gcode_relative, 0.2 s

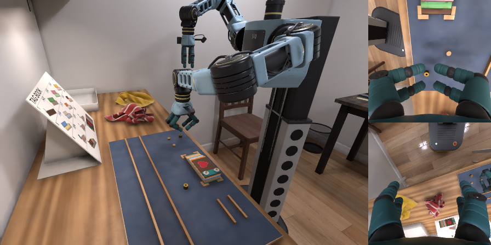R 353 -210 294, 0 0 -100, 0 100 0, 112, tips 19 -66 131, 19 66 131, -19 66 131, -19 -66 131. L 397 90 63, -1 1 -100, 94 35 0, 13, tips 19 15 109, 19 -15 109, -19 -15 109, -19 15 109. Base. Camera 454 801 440, -8 -90 -43, -100 8 2

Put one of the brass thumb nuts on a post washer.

T1 G91 G1 X0.0 Y-0.6 Z-0.1
T2 G91 G1 X7.4 Y-30.8 Z-12.4 A0.0 B0.0 C0.0 S12.3
